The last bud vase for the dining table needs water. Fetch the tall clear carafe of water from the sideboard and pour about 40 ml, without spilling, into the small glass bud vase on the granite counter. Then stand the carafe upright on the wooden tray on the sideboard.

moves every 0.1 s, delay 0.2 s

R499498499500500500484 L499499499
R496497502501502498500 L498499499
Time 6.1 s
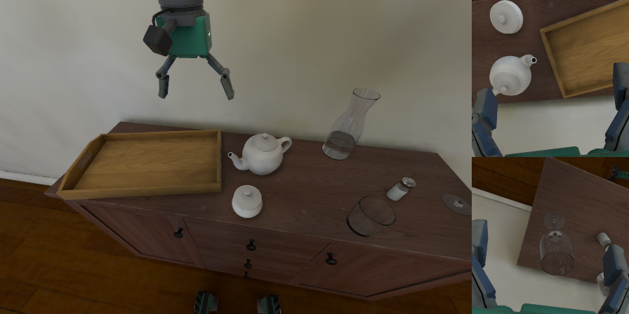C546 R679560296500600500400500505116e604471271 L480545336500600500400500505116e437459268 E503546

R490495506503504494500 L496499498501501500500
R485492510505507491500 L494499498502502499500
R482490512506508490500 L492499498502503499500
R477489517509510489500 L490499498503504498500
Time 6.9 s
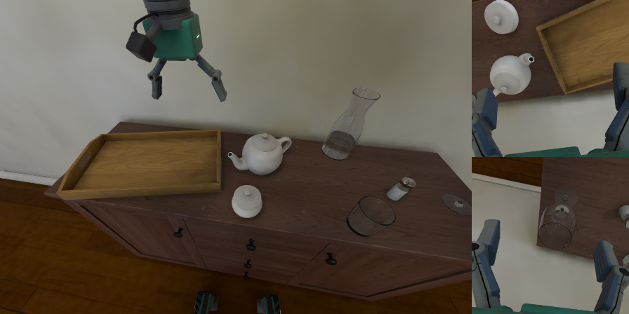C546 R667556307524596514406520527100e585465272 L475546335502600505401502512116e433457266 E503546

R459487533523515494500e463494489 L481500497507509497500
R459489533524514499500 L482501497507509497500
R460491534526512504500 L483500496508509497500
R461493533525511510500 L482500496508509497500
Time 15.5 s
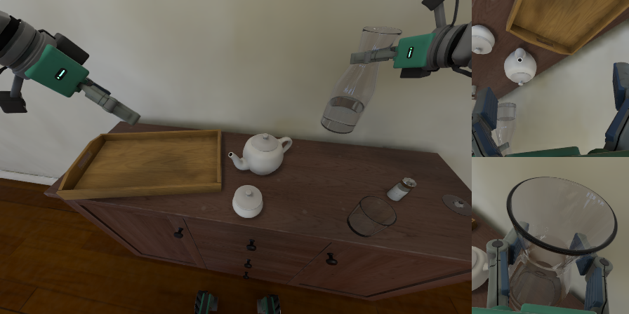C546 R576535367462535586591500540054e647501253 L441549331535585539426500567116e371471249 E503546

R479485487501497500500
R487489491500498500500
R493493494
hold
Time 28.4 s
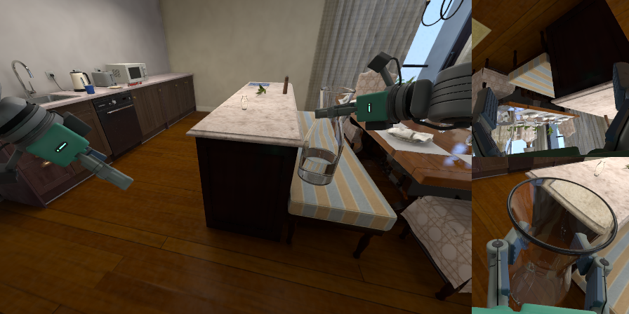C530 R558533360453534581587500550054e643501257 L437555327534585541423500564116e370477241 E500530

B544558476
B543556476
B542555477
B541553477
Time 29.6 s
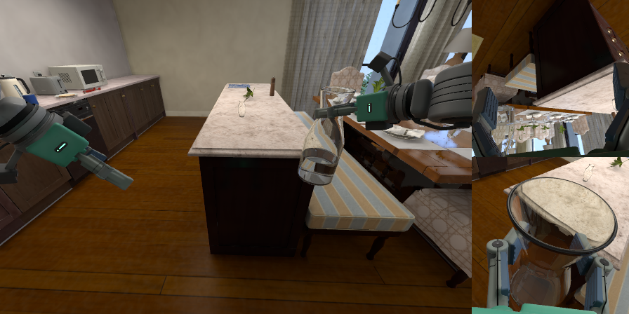C530 R558533360453534581587500550054e643501257 L437555326534585541423500564116e370477241 E500530

B526535486
B524533487
B522530488
B520527488
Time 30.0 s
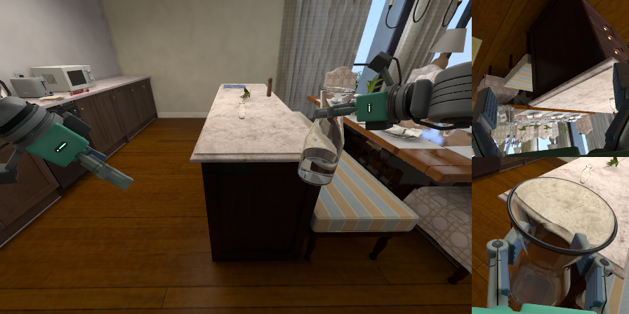C530 R558533360453534581587500550054e643501257 L437555326534585541423500564116e370477241 E500530

B518524490
B516521491
B514518492
B512516493
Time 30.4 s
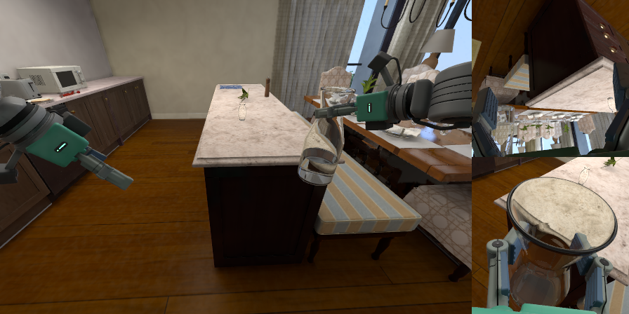C530 R558533360453534581587500550054e643501257 L437555326534585541423500564116e370477241 E500530

B509513495
B507510496
B505507497
hold
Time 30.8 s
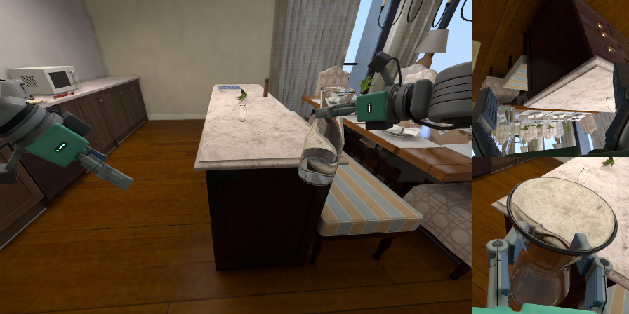C530 R558533360453534581587500550054e643501257 L437555326534585541423500564116e370477241 E500530

B502504498
B507512494
B515526488
B522539482
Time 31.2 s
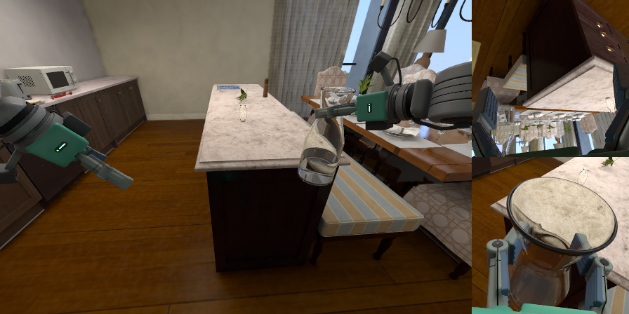C530 R558533360453534581587500550054e643501257 L437555326534585541423500564116e370477241 E500530

B527548477
B529551476
B527547477
B522538481
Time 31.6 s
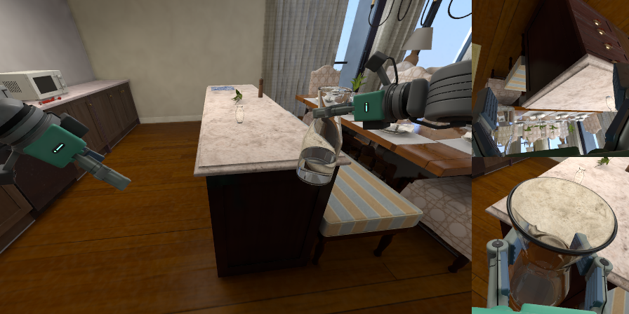C530 R556533361453534581587500550054e638500258 L434554327534585541423500564116e365478241 E500530

B516525487
B508510494
B502502498
B501502498
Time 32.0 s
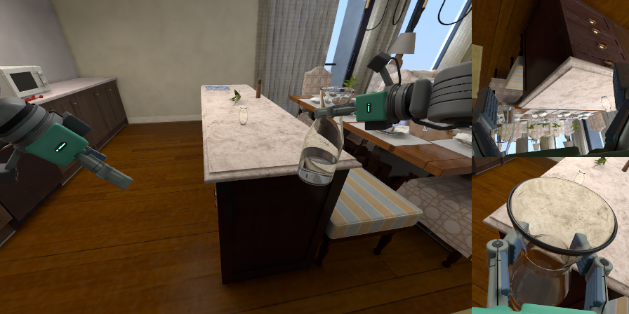C530 R558532360454535582587499550054e646501256 L438555326535584540423501564116e373477241 E500530

B503507496
B505513493
B507519491
B509522490
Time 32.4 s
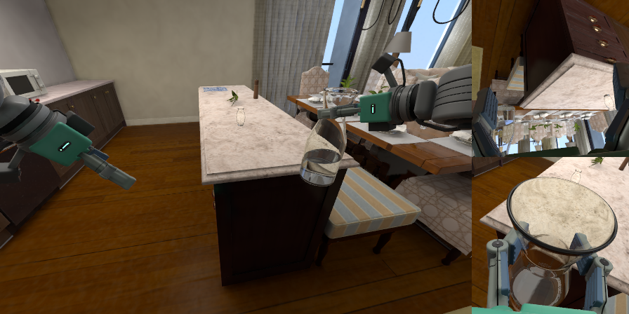C530 R559533360453534582587500550054e642501257 L438554326534585541423499564116e370476242 E500530

B510524488
B512526486
B514529484
B515531482
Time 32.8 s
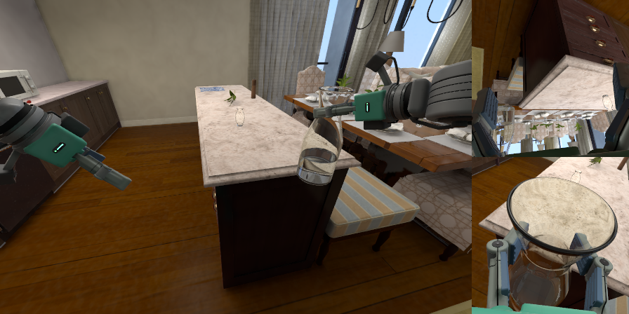C530 R557533360453534581587500550054e641500258 L436555327534585541423500564116e368478241 E500530

B516534480
B518538478
B520542477
B521545475
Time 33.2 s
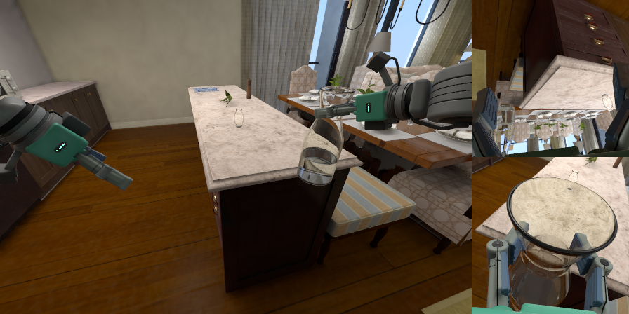C530 R557533360453534581587500550054e642501257 L436555327534585541423500564116e369477241 E500530

B522548474
B523551472
B525553471
B526555469
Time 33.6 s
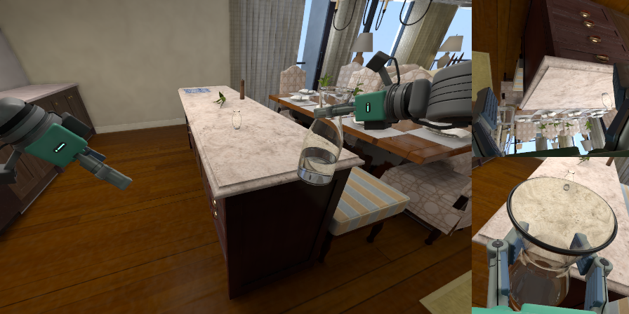C530 R557533360453534581587500550054e641500257 L436555327534585541423500564116e368477241 E500530

B527557468
B528559467
B530561466
B530563465
